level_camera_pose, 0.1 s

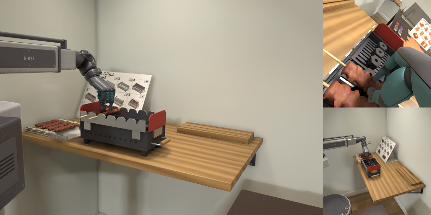R -225 269 1286, 4 100 -2, 88 -4 -46, 2, tips 15 33 122, 16 63 122, 6 36 87, -9 32 78, -18 33 70. Base. Camera 427, 1 20 98, 100 -3 0
R444567572504600498588496454002t500500500i500500500m500500500r500500500l500500500 B500500500

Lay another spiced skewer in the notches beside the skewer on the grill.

R444569571505600497589495454002m500501500r500500499
